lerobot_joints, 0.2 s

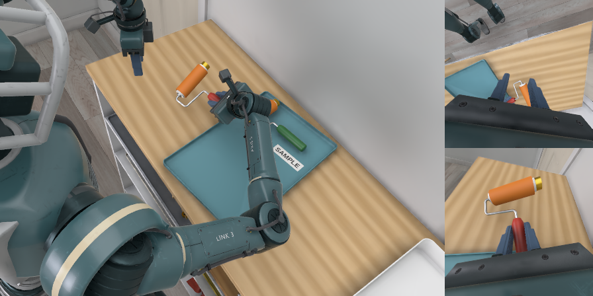R joints 58 22 -62 75 -93 50 -63, 582 23 81, 24 75 -61, 94 -4 33, 24. L joints 104 42 -91 106 -78 95 -159, 435 158 226, 2 0 -100, 70 72 1, 40. Torso joints 416. Base. Camera -28 -450 908, 48 34 -81, 64 -76 6
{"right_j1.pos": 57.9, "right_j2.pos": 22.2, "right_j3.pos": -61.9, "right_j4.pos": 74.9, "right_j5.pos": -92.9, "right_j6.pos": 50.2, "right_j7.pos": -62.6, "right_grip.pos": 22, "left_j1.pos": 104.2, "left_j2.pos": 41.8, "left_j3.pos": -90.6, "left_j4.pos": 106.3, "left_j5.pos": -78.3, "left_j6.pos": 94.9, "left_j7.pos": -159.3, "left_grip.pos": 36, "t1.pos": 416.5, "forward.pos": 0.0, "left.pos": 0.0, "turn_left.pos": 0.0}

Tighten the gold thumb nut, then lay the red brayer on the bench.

{"right_j1.pos": 60.6, "right_j2.pos": 13.3, "right_j3.pos": -65.2, "right_j4.pos": 65.5, "right_j5.pos": -92.3, "right_j6.pos": 55.6, "right_j7.pos": -51.7, "right_grip.pos": 1, "left_j1.pos": 105.0, "left_j2.pos": 47.7, "left_j3.pos": -89.8, "left_j4.pos": 109.0, "left_j5.pos": -77.6, "left_j6.pos": 97.1, "left_j7.pos": -162.2, "left_grip.pos": 36, "t1.pos": 416.6, "forward.pos": -0.1, "left.pos": 0.1, "turn_left.pos": 0.0}
